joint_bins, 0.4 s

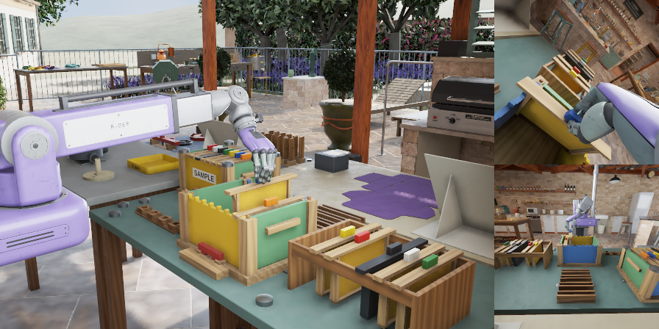R joints 0 93 92 -39 -94 85, 628 -118 1023, -6 -3 -100, 3 -100 3, 8, tips 15 38 122, 21 61 122, 3 61 125, -12 66 120, -28 68 108. Torso joints 691. Base. Camera -246 -1086 1398, 62 74 -25, 76 -65 0

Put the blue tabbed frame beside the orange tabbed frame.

128 115 127 128 138 136 0 128 128 128 128 128 128 128 128 128 128 128 128 128 128 128 128 128 128 128
